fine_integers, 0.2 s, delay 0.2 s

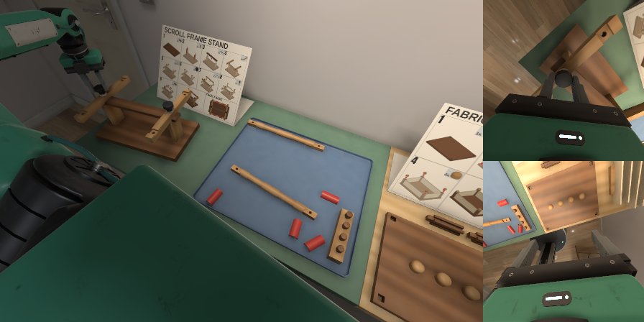R 462 -319 388, 0 0 -100, 0 -100 0, 110. L 355 861 184, 0 -1 -100, 78 -63 0, 34. Base. Head 37 53. Camera 113 46 650, 48 36 -80, 60 -80 0
46178,-31871,38771,31408,-2,-33,11000,35529,86052,18443,28295,13463,-128,3410,0,0,0,6389,9215

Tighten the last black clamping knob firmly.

46183,-31844,38778,31416,-1,-17,11000,35566,86094,18397,28277,13481,-149,4610,3,-1,-2,6363,9209
